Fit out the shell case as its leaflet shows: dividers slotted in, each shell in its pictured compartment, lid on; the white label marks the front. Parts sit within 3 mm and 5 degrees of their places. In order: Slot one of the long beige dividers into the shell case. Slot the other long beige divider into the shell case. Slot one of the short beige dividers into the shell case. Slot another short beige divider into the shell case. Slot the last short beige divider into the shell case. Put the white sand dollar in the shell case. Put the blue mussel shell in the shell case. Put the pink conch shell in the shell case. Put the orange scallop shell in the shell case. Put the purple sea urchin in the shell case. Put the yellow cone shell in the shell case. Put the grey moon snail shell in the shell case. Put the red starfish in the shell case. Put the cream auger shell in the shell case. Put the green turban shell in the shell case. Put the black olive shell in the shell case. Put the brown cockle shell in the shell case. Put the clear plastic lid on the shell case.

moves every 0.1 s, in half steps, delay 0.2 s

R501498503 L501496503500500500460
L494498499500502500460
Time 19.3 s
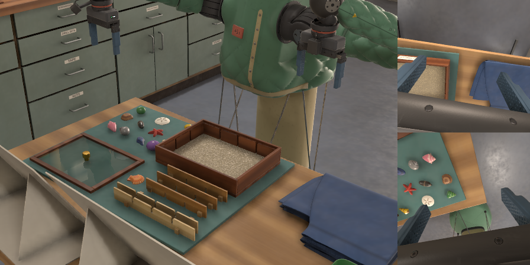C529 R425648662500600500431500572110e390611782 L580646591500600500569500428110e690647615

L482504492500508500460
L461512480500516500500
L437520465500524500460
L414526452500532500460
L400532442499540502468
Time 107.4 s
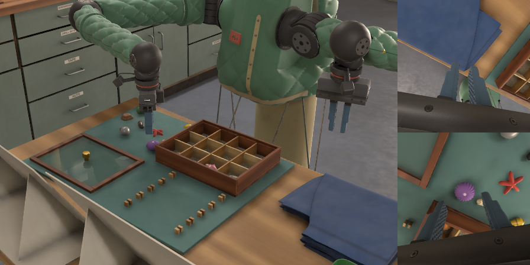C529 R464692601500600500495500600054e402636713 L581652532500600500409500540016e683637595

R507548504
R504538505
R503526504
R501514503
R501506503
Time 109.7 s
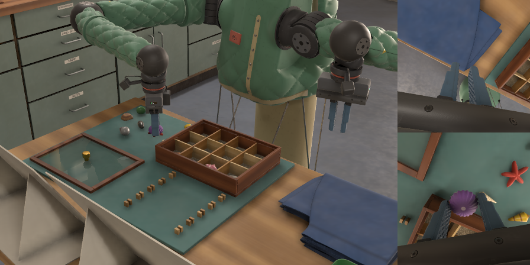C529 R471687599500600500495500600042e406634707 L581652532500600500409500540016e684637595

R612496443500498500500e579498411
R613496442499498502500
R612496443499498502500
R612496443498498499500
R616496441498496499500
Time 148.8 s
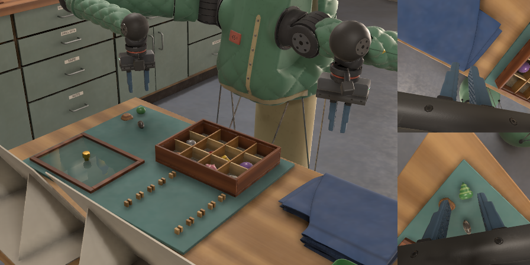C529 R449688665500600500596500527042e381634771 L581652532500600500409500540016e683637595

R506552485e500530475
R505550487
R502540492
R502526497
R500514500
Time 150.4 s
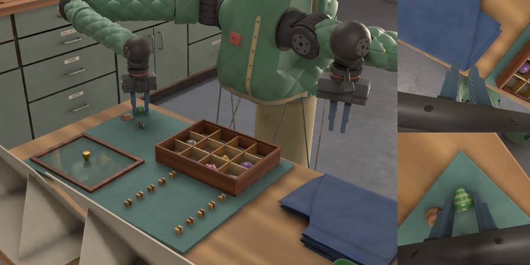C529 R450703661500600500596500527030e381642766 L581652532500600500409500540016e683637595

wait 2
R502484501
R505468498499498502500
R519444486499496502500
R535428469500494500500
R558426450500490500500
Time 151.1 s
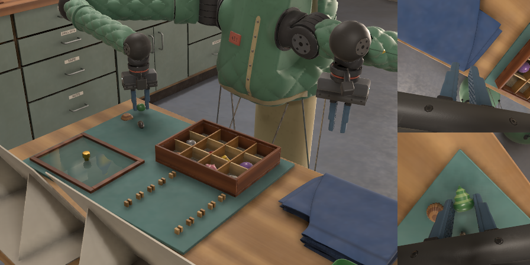C529 R453696659500600499596500529030e381639764 L581652532500600500409500540016e683637595

R576442435500486500500e531466391
R589468424500484500500e540476376
R592486421500482500500e545490374
R592496421500482500500e551502375
R594496418498482499500e557504378
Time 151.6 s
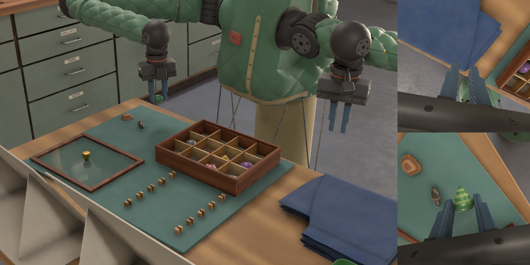C529 R474686640500600501591500542030e390631738 L581653532500600500409500540016e683637595

R596498418498482499500e565504380
R596496418498482499500
R596498418498482499500
R593496419497484501500
R594498418497482501500
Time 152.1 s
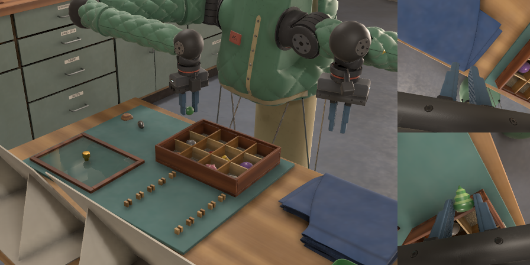C529 R497686620500600501584500555030e407630708 L581653532500600500409500540016e683637595

R593496419498482499500
R593498419498484499500
R594498418498484499500
R593498419497482501500
R593496419497482501500
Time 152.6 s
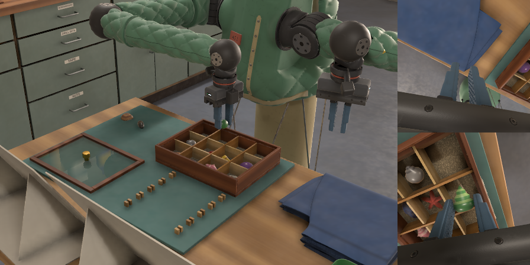C529 R525686595500600501573499568030e430631683 L581653532500600500409500540016e683637595

R582496427498484499500
R568496440498488499500
R546496459497492501500
R528496474497494501500
R513496489
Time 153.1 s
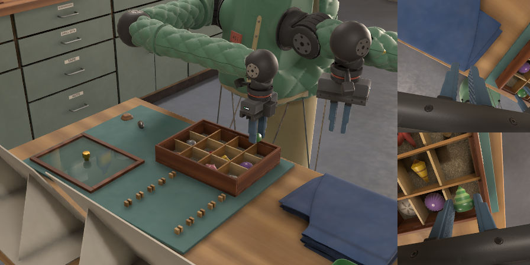C529 R543686579500600500565500576030e452631669 L581653532500600500409500540016e683636595

hold
hold
hold
R499508502
R499520502
R500534504
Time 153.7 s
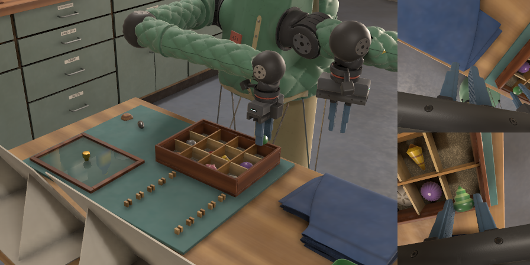C529 R544686577500600500564500577030e454632667 L581652532500600500409500540016e683636595

R500540504
R500542504
R500538504
R501532503
R499520502
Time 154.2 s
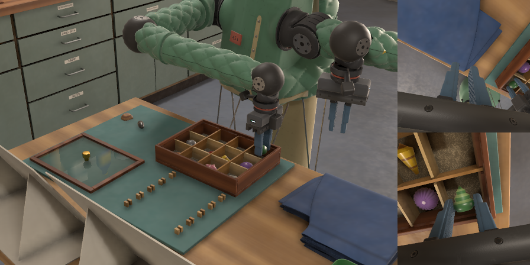C529 R544696578500600500564500577030e454637667 L581652532500600500409500540016e683636595

R499510502
R500504504501500498510
R501500503501500498503
R499498502500500500500
hold
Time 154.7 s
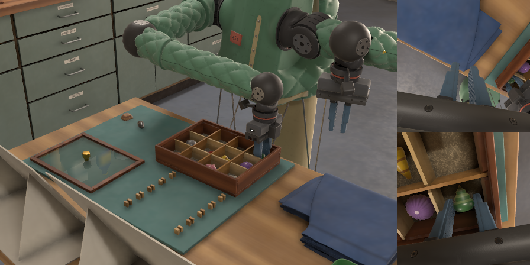C529 R544701578500600500564500577030e454640667 L581652532500600500409500540016e683636595

hold
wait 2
R501490503
R500484504
R500474504
R494466506500502500500
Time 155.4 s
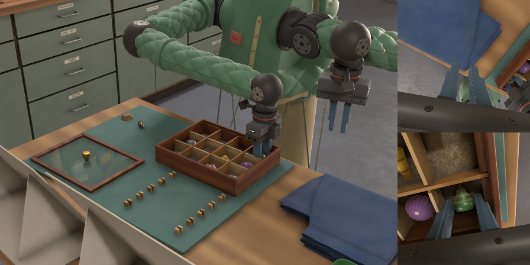C529 R544700578500600500564500577033e454639667 L581653532500600500409500540016e683636595

R480448516500504500500
R461434529500506500500
R436440545500512500500
R417458559500516500500
R400478568500518500500
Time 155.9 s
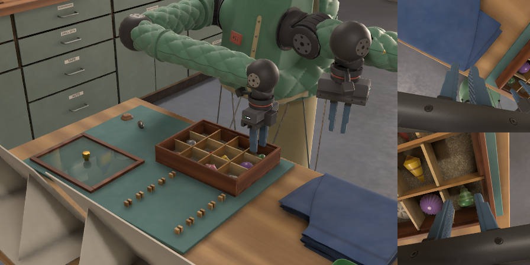C529 R538689582500600500567500575033e445632672 L581653532500600500409500540016e683636595

R395492574500518500500
R396498575502518501500
R395498574502518501500
R397498573503518499500
R394500576501518498500
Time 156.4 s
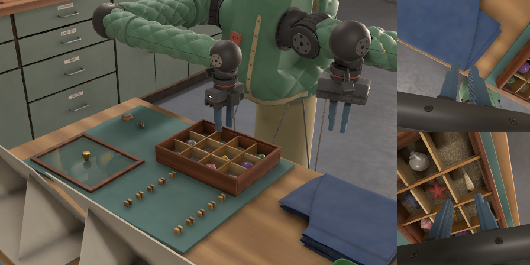C529 R512685599500600499578500563033e421630692 L581652532500600500408500540016e683637595

R394500576500520500500
R394498576502520501500
R397498573502518501500
R395498572502518501500
R395498574500518500500
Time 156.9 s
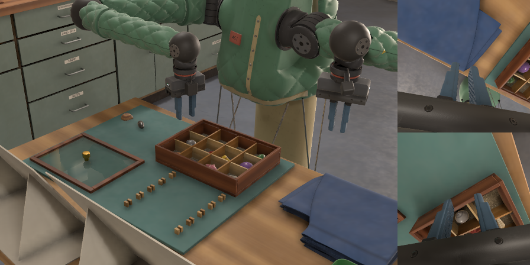C529 R484685618500600500587500549033e400631717 L581652532500600500409500540016e683637595

R398498571500518500500e454502595
R407498565500516500500
R421496555502514501500
R445498540502510501500
R466498524500506500500
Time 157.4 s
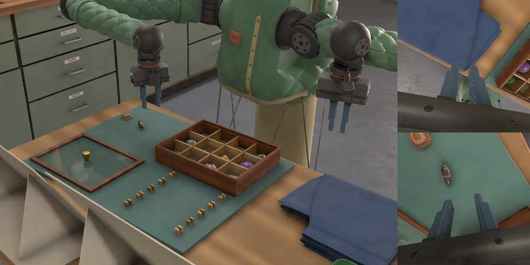C529 R458685636500600499594500534033e387632743 L581652532500600500409500540016e683637595

R484498512
hold
R501496503
hold
R501500503
R501510503
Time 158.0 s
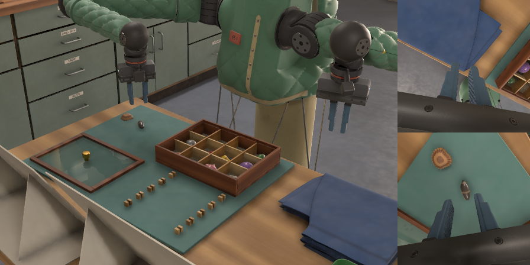C529 R451685640500600500595500531033e386632748 L581653532500600500409500540016e683637595

R502526501
R502542497500502500500
R503554495
R503556495
R503552495
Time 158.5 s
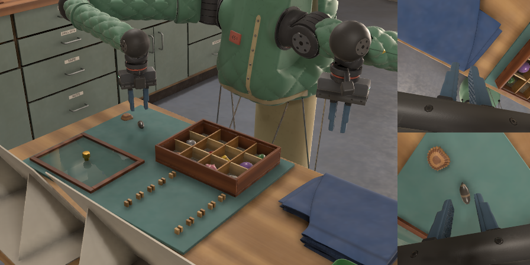C529 R452695639500600500595500530033e386637747 L581653532500600500409500540016e683637595

R502540497500502500500
R502530501
R501516503
R501506503
hold
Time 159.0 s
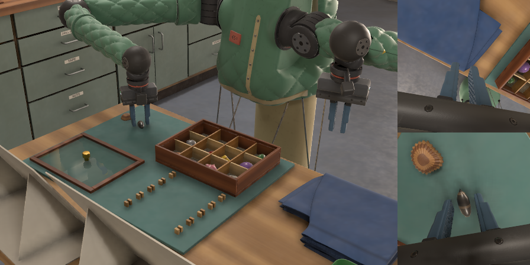C529 R452704638500600500596500529033e386643745 L581653532500600500409500540016e683637595

R500498500500500500482
hold
hold
R501496503500500500496
hold
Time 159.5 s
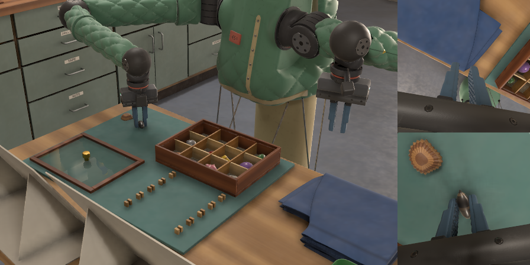C529 R452704638500600501596500529017e386643745 L581652532500600500409500540016e683637595

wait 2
R501484503500498500500e503492490
R507468499e505482487 Le493488496
R524444490499492502500
R543430480500486500500
R569422463500478500500
R590444454500472500500
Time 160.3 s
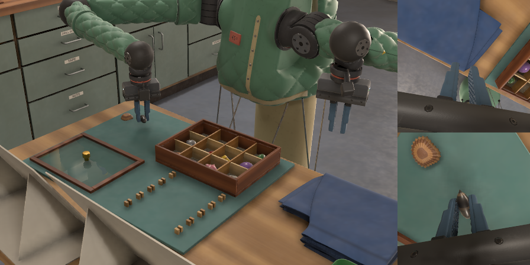C529 R459692634500600500593500536017e388637741 L581652532500600500409500540016e683637595

R605468447500466500500
R609488444498466499500e558494393
R612496443498464499500
R612496443498464499500
R602496449498468499500
